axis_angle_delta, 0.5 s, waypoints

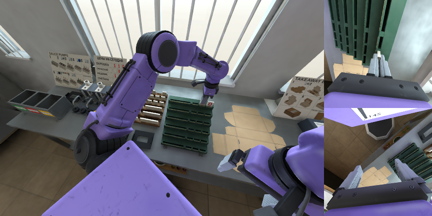R 258 -76 381, 0 0 -100, 0 100 0, 94. L 601 172 211, 1 0 -100, 86 51 0, 7. Base. Head 43 51. Camera 106 52 695, 46 43 -78, 68 -73 0

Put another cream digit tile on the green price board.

right position: 0.0 0.0 0.0
left position: 0.0 0.0 -0.2; rotation: 0.15 0.99 0.02 0.8; gripper: 2.2
